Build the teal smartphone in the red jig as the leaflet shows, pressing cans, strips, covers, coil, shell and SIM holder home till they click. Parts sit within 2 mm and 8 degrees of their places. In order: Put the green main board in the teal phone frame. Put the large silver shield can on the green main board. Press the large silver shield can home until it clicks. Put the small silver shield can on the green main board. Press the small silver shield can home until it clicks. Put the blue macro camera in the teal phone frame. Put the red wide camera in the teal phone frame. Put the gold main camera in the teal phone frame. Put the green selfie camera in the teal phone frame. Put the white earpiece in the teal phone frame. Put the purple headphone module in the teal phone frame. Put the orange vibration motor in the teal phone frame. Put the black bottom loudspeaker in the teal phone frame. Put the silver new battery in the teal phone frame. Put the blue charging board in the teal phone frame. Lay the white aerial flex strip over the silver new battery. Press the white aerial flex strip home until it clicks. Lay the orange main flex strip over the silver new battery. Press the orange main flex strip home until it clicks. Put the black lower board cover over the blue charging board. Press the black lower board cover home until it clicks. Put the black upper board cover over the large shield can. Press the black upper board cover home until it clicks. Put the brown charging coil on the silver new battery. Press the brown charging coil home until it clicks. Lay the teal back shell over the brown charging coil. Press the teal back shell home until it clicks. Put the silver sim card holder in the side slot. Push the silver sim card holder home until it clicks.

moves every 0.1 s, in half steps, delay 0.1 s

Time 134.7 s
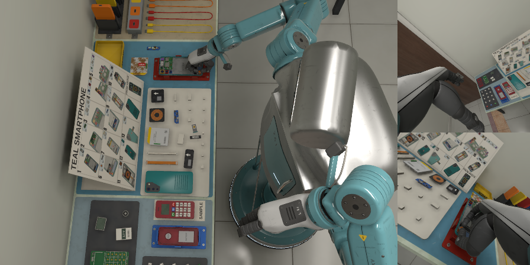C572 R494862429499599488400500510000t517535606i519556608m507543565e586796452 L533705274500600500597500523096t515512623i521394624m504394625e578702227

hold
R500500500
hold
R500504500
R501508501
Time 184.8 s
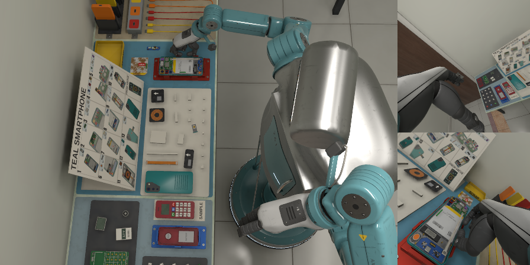C572 R481860445499599488400500504005t518532607i518562608m507543574e575819436 L533705274500600500597500523096t515512623i521394624m504394625e578702227

hold
hold
R498492491500496500500t500501499i501498499
R494484478500490500500t500503498i501496498m500500499
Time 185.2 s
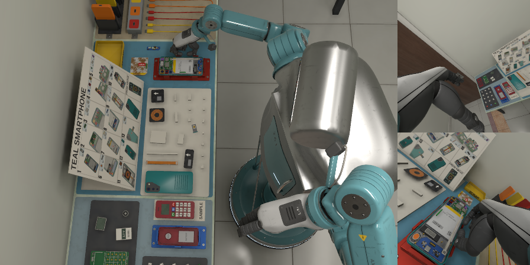C572 R481860445499599488400500504005t518532607i518562608m507543574e574819436 L533705274500600500597500523096t515512623i521394624m504394625e578702227

R488482460501482501500t500501499i500499499m500500501
R480484442500476503500t500500501i500501501
R473488422499468501500
R469490409499462501500
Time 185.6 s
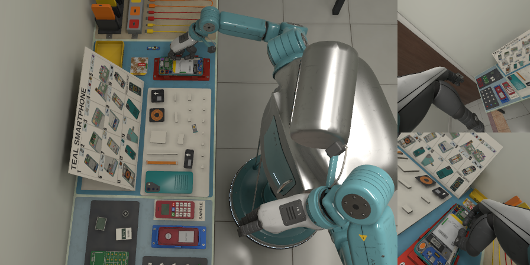C572 R477857435500599488401499489003t518534606i518560608m507543574e570819438 L533705274500600500597500523096t515512623i521394624m504394625e578702227

R468492402500460503500
R468496399500460503500e445508496
R466498401497460503500e438510491
R465498402497460503500e434508490
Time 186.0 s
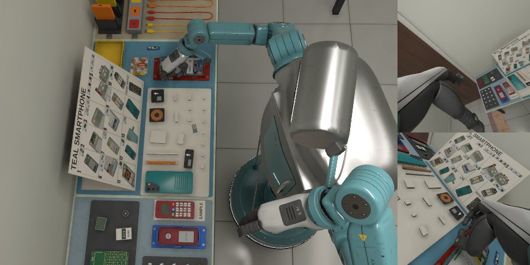C572 R470855414502599489408497461004t518533607i519561608m507543575e559820438 L533705274500600500597500523096t515512623i521394624m504394625e578702227

R466500404497460503500
R468502402497460503500
R468504402499460501500
R466504401499460501500
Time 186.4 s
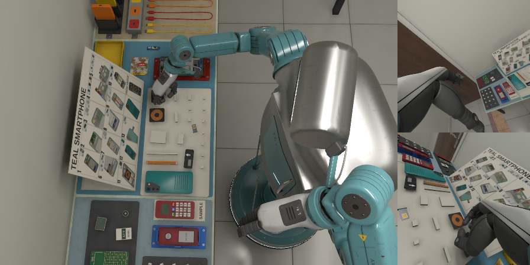C572 R463855393504599488424495435004t518533607i519561608m507543575e543821434 L533705274500600500597500523096t515512623i521394624m504394625e578702227

R465506402497462503500
R466506404496462501500
R468508402496460501500e425502433
R466508404497460503500
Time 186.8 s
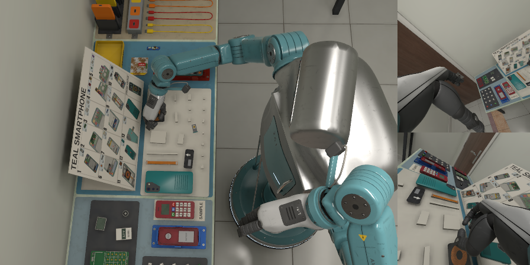C572 R455857372506599488446493416004t518533607i519561608m507543575e526821423 L533705274500600500597500523096t515512623i521394624m504394625e578702227

R468510408497462503500
R470512416497466500500
R474514427497472500500
R479514438499476501500
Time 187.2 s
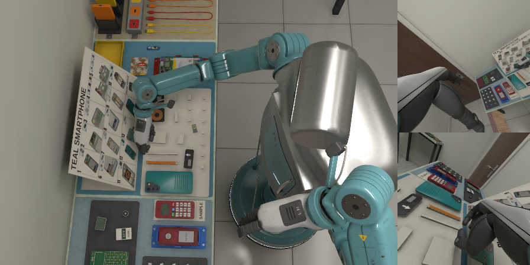C572 R448859353509599488471491405004t518533607i519561608m507543575e512818408 L533705274500600500597500523096t515512623i521394624m504394625e578702227

R485516454499480501500
R489516467499484501500
R492514480499490501500
R496510490
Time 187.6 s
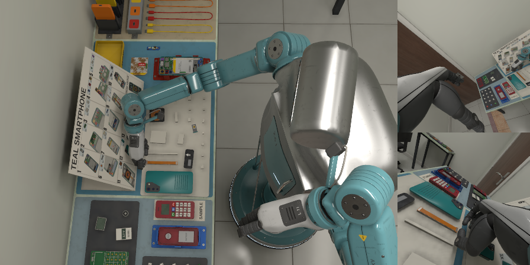C572 R445862344510599489485490402004t518533607i519561608m507543575e506815400 L533705274500600500597500523096t515512623i521394624m504394625e578702227

hold
R500502500500500500500
hold
hold
R503508500
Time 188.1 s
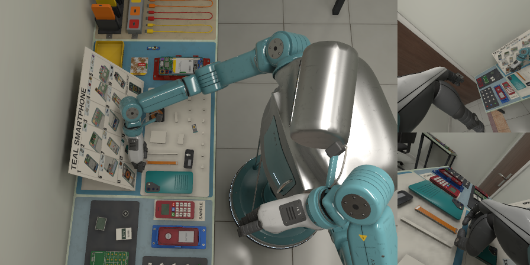C572 R445863343510599488486490401004t518533607i519561608m507543575e506814399 L533705274500600500597500523096t515512623i521394624m504394625e578702227

R506518500
R507524499
R506522500500498500500
R503514500
